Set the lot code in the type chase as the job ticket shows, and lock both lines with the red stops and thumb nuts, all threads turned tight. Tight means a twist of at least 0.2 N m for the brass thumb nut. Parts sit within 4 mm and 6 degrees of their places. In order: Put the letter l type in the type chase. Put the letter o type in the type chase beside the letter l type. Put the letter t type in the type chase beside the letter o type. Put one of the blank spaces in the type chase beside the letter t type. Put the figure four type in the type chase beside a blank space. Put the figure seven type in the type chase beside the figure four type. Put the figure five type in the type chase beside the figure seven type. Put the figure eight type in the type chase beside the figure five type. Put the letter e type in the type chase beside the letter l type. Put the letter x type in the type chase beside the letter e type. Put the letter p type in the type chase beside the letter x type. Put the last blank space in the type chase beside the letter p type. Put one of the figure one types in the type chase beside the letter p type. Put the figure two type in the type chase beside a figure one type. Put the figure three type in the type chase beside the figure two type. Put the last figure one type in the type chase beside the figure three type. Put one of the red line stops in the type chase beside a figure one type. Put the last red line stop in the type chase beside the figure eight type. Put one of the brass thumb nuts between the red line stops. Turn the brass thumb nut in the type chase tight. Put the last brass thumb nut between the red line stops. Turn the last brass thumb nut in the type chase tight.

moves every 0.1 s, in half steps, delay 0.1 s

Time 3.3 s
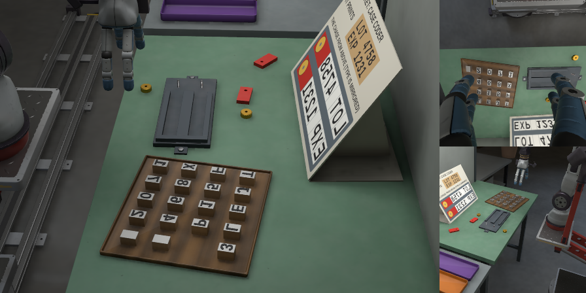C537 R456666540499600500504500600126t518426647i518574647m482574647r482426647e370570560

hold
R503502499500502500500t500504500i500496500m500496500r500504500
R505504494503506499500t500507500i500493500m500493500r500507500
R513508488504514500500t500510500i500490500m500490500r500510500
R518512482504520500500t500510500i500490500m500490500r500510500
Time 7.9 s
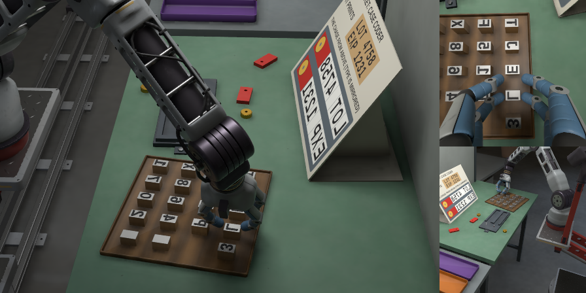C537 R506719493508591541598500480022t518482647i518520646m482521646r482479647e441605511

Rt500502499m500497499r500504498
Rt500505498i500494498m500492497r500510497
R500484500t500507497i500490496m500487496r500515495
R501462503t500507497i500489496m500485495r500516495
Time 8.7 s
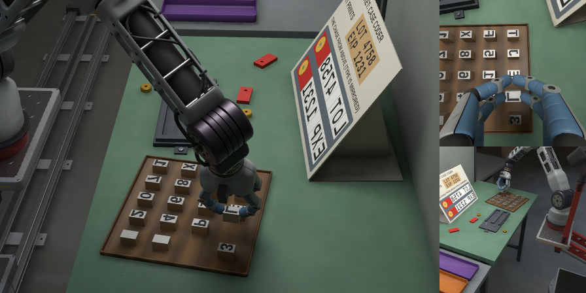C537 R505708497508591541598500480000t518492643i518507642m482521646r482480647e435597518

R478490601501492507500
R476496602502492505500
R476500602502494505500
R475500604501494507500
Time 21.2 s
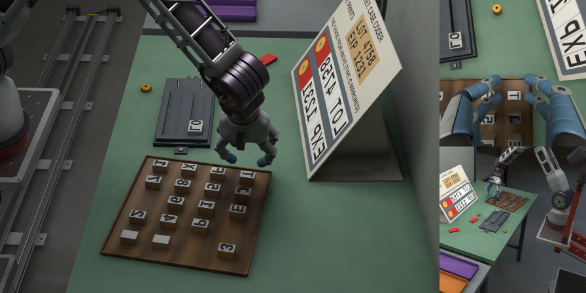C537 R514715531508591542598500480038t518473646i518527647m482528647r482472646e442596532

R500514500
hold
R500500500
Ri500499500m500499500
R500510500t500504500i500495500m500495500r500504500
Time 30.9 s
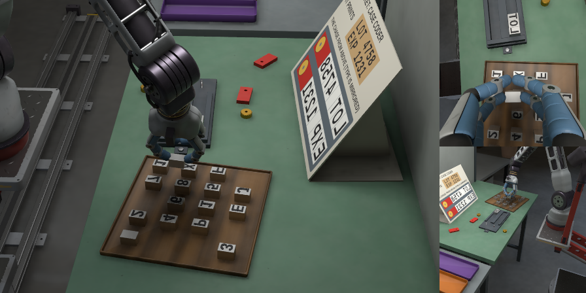C537 R481706532498591542599507488000t518491643i518507642m482520647r482479646e422582537

R518500612503496504500
R517500614502494505500
R517500614502494505500
R518500612503496504500
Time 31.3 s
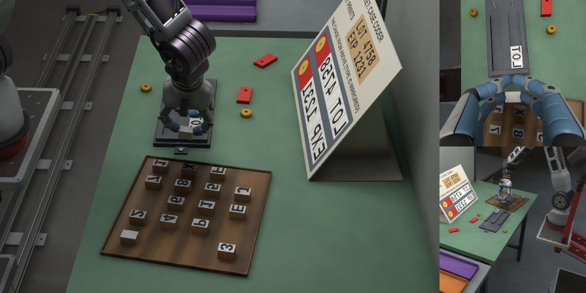C537 R484706556493591542599511492000t518491643i518507642m482520647r482479646e424581547

R517502609503496504500
R516514606503496504500
R513530594503496504500
R509542558
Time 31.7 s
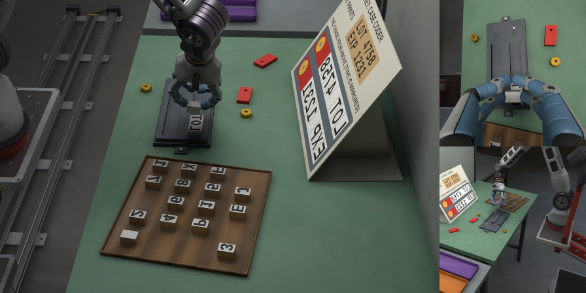C537 R487708578489590542599514495000t518491643i518507642m482520647r482479646e430583556

R503542521
R502528501500500500500
R499512497
hold
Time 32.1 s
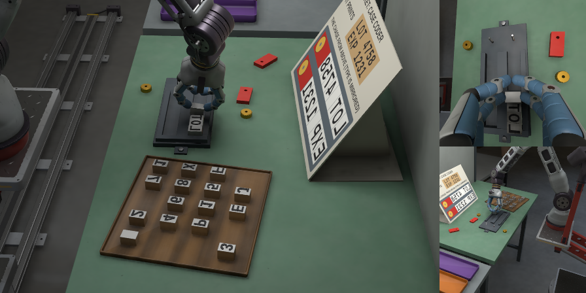C537 R488715583488590542599515496000t518491643i518507642m482520647r482479646e434586557

hold
hold
R500502500
R500506500
R502508501
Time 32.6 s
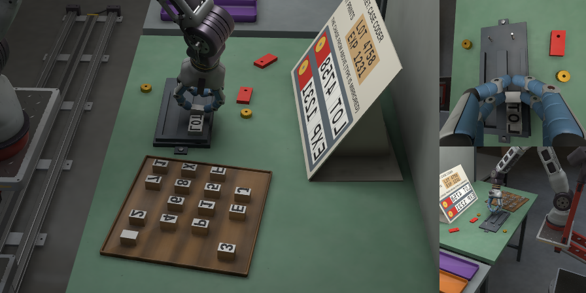C537 R488716583488590542599515496000t518491643i518507642m482520647r482479646e434586557

R504508500
R503508499500500496500
R497508496500500487500
R493506496500500482500
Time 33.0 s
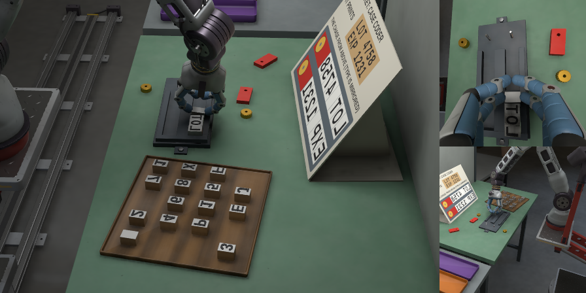C537 R488717583492590543599511496000t518491643i518507642m482520647r482479646e434586557

R493508496499500479500
R493506496499500484500
hold
R498500499499500497500
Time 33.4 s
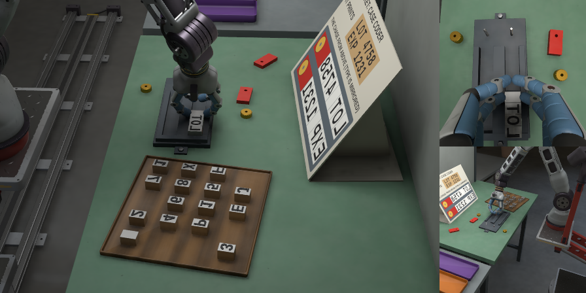C537 R487719582501591542600500496000t518491643i518507642m482520647r482479646e431584557

hold
R500500500
hold
Rt500497501i500503501m500489496r500511496
Rt500490503i500511503m500497499r500503499
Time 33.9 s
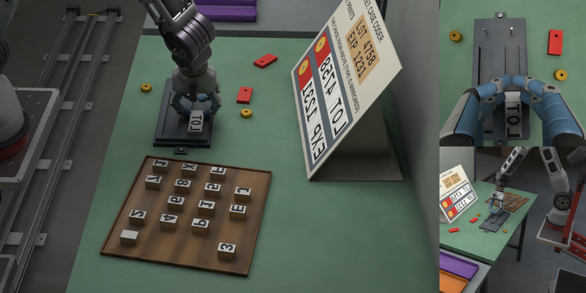C537 R487719582502591542600500496000t518491643i518507642m482520647r482479646e431584557

Rt500483503i500518504m500505500r500496500
Rt500485502i500518503m500507500r500494500
Rt500490501m500508500r500494500
Rm500505500
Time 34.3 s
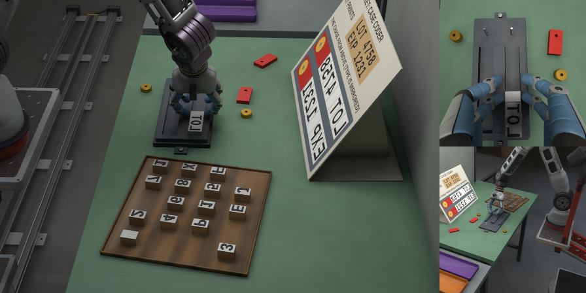C537 R487719582502591542600500496035t518474646i518525646m482526647r482474646e431584557

Rm500502500
hold
R500488500
R500470500
R497456479
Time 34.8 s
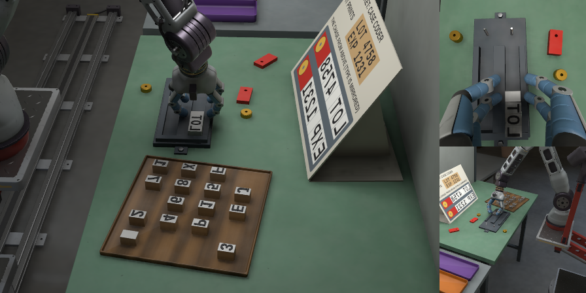C537 R487717582502591542600500496039t518472646i518527646m482528647r482472646e429583557

R493452447500502500500
R489464419500504500500r500501500
R488482404500506500500
R487498397499506502500
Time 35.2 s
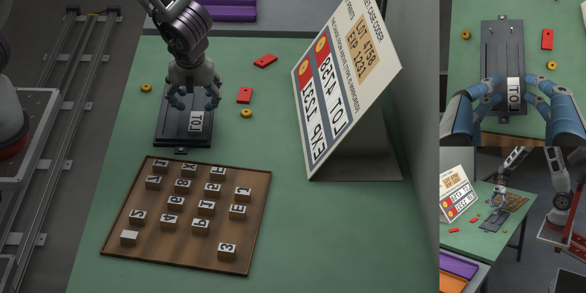C537 R486709570503591542600499494039t518472646i518528646m482528647r482472646e422580551

R486500394499506502500
R488502395499506502500
R488500395500506500500
R488500395500506500500
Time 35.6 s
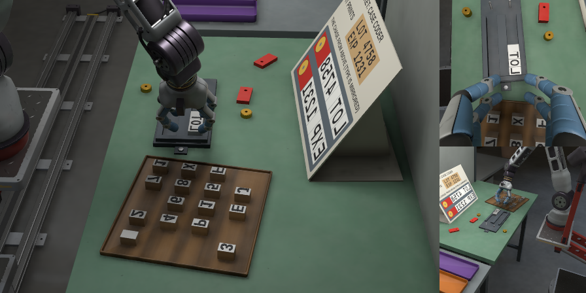C537 R483709549504591542599500489039t518472646i518528646m482528647r482473646e421581541

R486500394
R485502396497504501500
R488500395497506501500
R488500395499506502500
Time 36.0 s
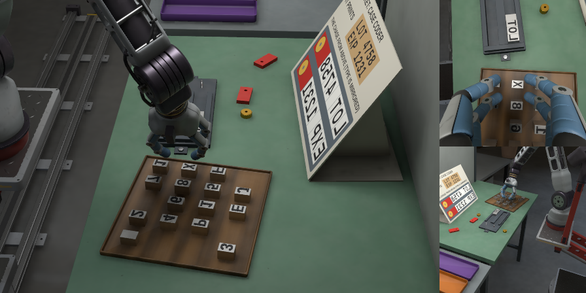C537 R480709527506591542599500486039t518472646i518528646m482528647r482473646e421583531

R488500395500506500500
R488510400500506500500
R487520406498506499500
R491534433
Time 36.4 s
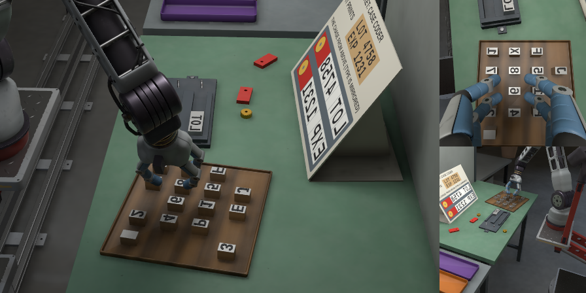C537 R478710505508590542598500482039t518472646i518528646m482528647r482473646e421587520

R497538467
R500532491
hold
hold
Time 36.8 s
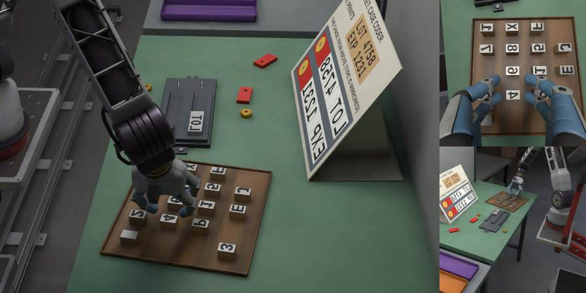C537 R477716499509591542598500481039t518472646i518528646m482528647r482473646e423590516

hold
R502514501m500499500
R502526501t500504500i500496500m500496500r500504500
R500526500t500507500i500493500m500492500r500507500
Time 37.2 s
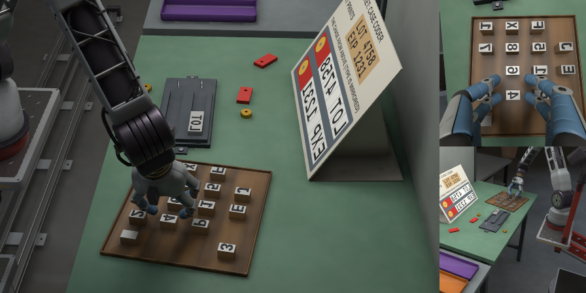C537 R477718499509591541598500481039t518472646i518527646m482528647r482473646e425591515

R500514500500502500500t500510500i500490500m500490500r500510500
Rt500501500i500498500m500497500r500502500
R500498500t500504499i500494498m500493498r500507498
R500478500t500505498i500491497m500488496r500512496
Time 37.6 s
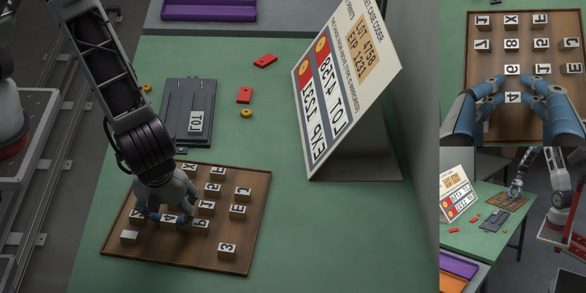C537 R477721499509591541598500480024t518480646i518520646m482522647r482478647e425592514

R500456504t500508497i500489496m500487495r500513495
R502434523t500505498
R507428548501498503500i500497499r500512496
R511448581500496504500
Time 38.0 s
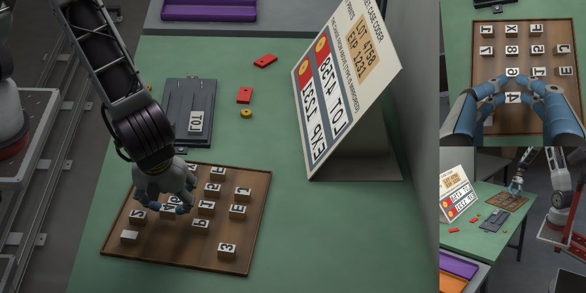C537 R477711502509591541598500480007t518487644i518510642m482521646r482479646e420586522

R515478604501494507500
R516496615501492507500
R516500615502492505500
R516500615502494505500
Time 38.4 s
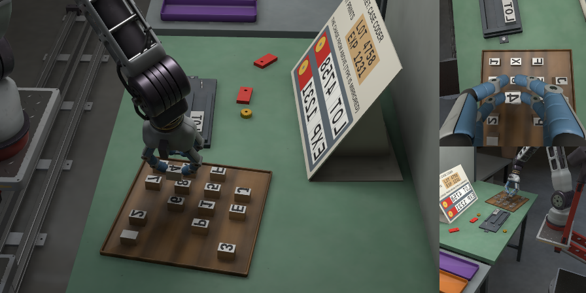C537 R480706523503591541599504485007t518487644i518510643m482521646r482479646e421582533

R516498615502494505500
R516500615502494505500
R515500617503494504500
R516500615503494504500
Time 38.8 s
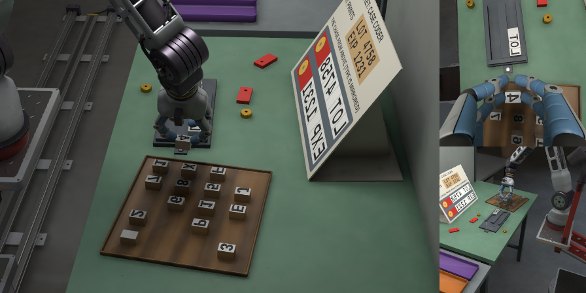C537 R483706547497591542599508489007t518487644i518510643m482521646r482479646e423581544

R516498615502494505500
R516500615502494505500
R516502615502494505500
R516512611503496504500
